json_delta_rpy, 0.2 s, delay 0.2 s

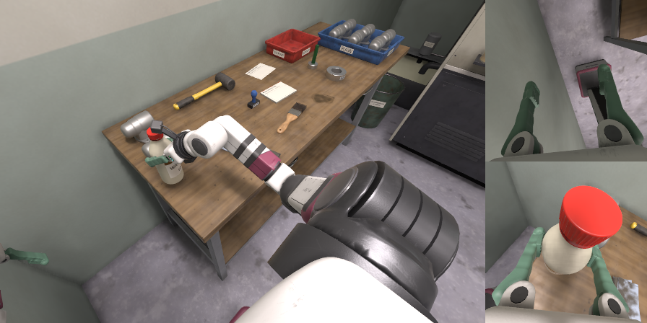R 572 -210 150, 78 25 -57, 31 -95 0, 70. L 563 212 67, 0 0 -100, 0 -100 0, 100. Camera 105 -56 626, 44 -46 -77, -72 -69 0

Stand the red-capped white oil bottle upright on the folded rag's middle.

{"right": {"position": {"x": -1.7, "y": -8.1, "z": 0.0}, "grip": 0.61}}
